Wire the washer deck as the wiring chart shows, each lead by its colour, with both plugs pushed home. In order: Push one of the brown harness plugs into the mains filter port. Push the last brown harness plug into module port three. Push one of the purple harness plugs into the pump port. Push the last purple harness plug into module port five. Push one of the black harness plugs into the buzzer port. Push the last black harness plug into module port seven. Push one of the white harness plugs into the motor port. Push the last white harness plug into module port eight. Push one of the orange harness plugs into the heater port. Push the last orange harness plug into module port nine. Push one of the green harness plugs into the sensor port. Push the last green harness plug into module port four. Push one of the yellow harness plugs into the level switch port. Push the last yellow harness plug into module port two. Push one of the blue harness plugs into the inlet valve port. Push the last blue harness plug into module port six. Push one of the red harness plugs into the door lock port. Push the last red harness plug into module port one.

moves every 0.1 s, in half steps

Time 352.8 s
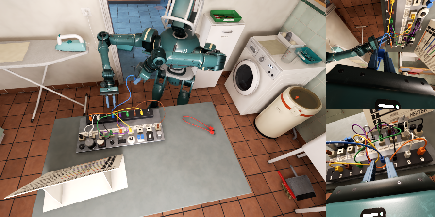C555 R427715393512559420401499484028e404669508 L471661397446583510483500402017e575627404

R498410551522506506500 L510584446499486498500
R490412537525510507500 L513592441499484498500
R482420523526512505500 L516596437500482497500
R479432508527512500500 L516594431500480500500
R481438501525512497500e503462463 L514592428498480501500
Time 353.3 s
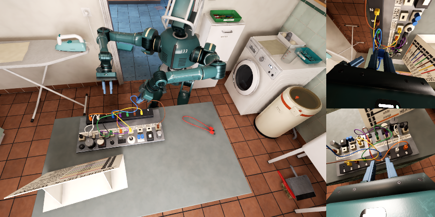C555 R424693402503575434400498493028e405663510 L475685380446584501498500400017e578636398

R492432513520508497500 L510588426500478503500
R502424530516504498500 L503584426499478506500
R508434538510500500500 L499580441499482506500
R509450533506500501500 L498580457498488504500
R507472520 L498580477498494501500
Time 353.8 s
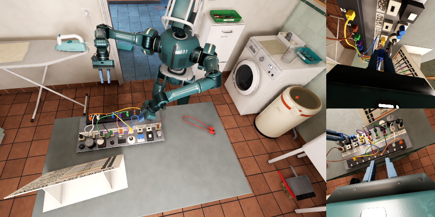C555 R425676409502583444400500496028e406656508 L475708363443582492515500401017e576649394

R502492506503500500500 L500578493
R500500500 L500562500
L500542500
L500520500
hold
